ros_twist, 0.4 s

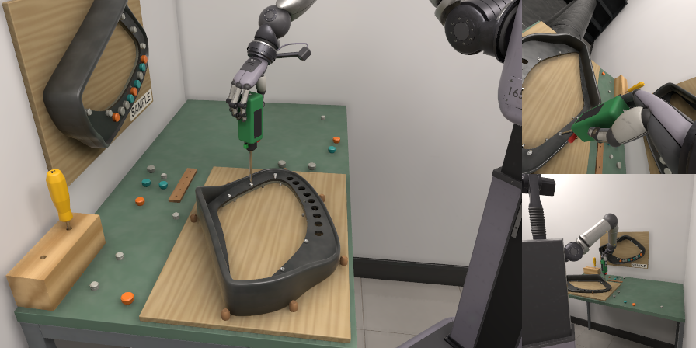R 443 -414 211, 4 -1 -100, 93 37 3, 37, tips 19 16 105, 17 65 105, 2 65 105, -11 57 102. Base. Camera 904 401 583, -45 -75 -49, -85 52 -1

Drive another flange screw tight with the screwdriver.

twist: {linear: {x: -0.022, y: -0.002, z: 0.021}, angular: {x: 0.00, y: 0.00, z: 0.00}}
gripper: {position: 0.022}
thumb: {thumb_x: -0.005, thumb_y: -0.001, thumb_z: 0.001}
index: {index_x: 0.002, index_y: 0.003, index_z: 0.002}
middle: {middle_x: 0.000, middle_y: 0.000, middle_z: 0.000}
ring: {ring_x: 0.000, ring_y: 0.000, ring_z: 0.000}
cmd_vel: {linear: {x: 0.000, y: 0.000}, angular: {z: 0.000}}
